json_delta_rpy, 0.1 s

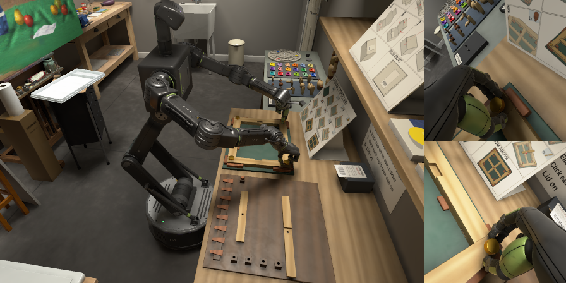R 615 -183 51, 0 1 -100, 85 53 1, 31, tips 15 24 124, 24 70 125, 6 70 125, -10 41 65, -21 39 59. L 610 173 53, 0 0 -100, -19 -98 1, 27, tips 15 -27 123, 23 -68 125, 7 -71 125, -10 -41 59, -22 -40 54. Base. Camera 469 -1187 926, -16 77 -61, 98 18 -3

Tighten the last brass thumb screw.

{"left": {"grip": 0.27, "middle": {"middle_x": -0.7, "middle_y": 1.0, "middle_z": -1.0}}}
